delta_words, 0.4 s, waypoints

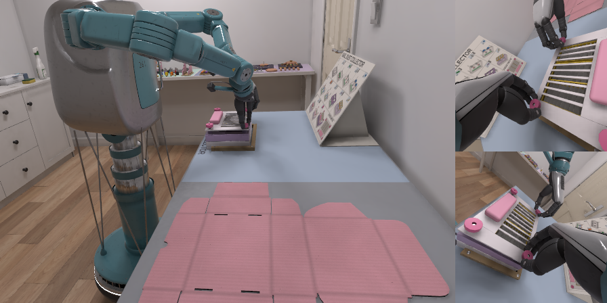R 36 329 1016, -1 100 0, 29 0 96, 17, tips 16 32 124, 24 63 125, 6 64 124. L 57 328 1216, 0 100 0, -77 0 64, 17, tips 15 -31 123, 24 -64 125, 7 -63 125. Base. Camera 418, -2 39 92, 100 6 0

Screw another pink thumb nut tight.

R right 1 cw 25 close 14t500512497i499495499m500495498 L left 2 near 3 cw 25 close 16t502484495i498508498m500508497
